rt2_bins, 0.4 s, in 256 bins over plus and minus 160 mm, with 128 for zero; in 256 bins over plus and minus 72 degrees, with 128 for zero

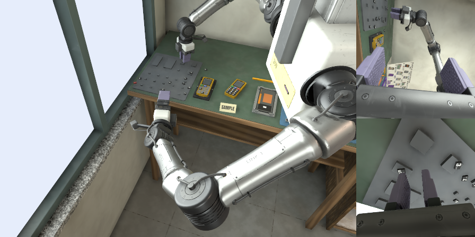R 343 -547 915, 0 1 -100, -41 91 1, 23. L 445 -81 1045, -12 -99 0, 0 0 100, 94. Base. Camera 433 661 1787, -3 -67 -74, -100 4 1

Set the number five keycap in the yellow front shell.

0 133 112 123 128 128 120 193 128 128 128 128 128 128 0 128 128 128
